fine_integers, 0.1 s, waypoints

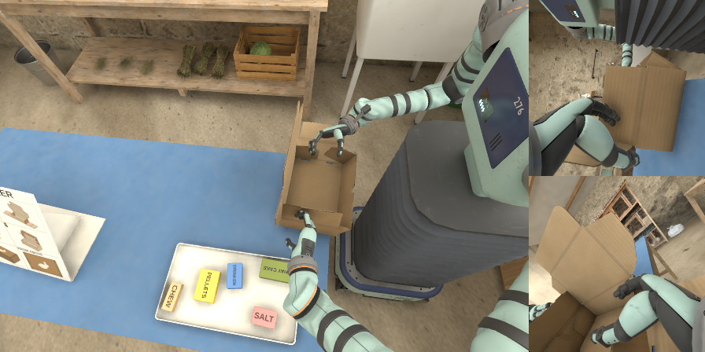R 372 -73 882, 9 100 -4, 99 -9 -8, 61, tips 16 3 105, 18 73 105, 6 79 105. L 444 187 910, 46 -54 -71, 35 84 -41, 55, tips 13 -6 105, 18 -73 105, 4 -74 105. Base. Camera 440 425 1616, 13 -47 -87, -99 -14 -7
37214,-7274,88228,-13386,-11331,-11956,6075,1577,253,10474,1790,7271,10524,608,7906,10491,44441,18711,91049,2990,24599,-6915,5502,1285,-568,10457,1770,-7299,10540,388,-7361,10521,0,0,0

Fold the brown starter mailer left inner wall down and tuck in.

37324,-7206,87894,-13344,-11324,-12021,4034,1277,1453,10473,1790,6171,10524,307,6706,10491,44406,18724,91047,2996,24584,-6953,5568,1280,-597,10448,1771,-7347,10537,320,-7295,10528,-18,16,-1
